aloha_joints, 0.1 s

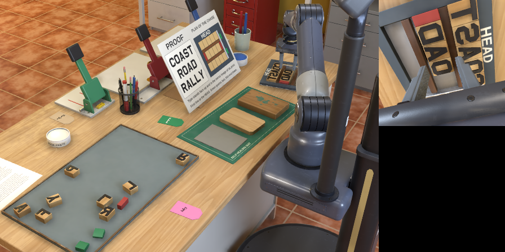R joints 59 61 47 0 71 -163, 381 -526 62, 0 -1 -100, 97 25 0, 46. Torso joints 445. Base. Camera -403 1448 1189, 45 -69 -57, -84 -55 0
[1.022, 1.069, 0.827, -0.003, 1.239, -2.844, 0.42, 0.445, 0.000, 0.000, 0.000]

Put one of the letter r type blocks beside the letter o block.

[0.977, 0.949, 1.013, -0.003, 1.174, -2.878, 0.42, 0.445, 0.000, 0.000, 0.000]
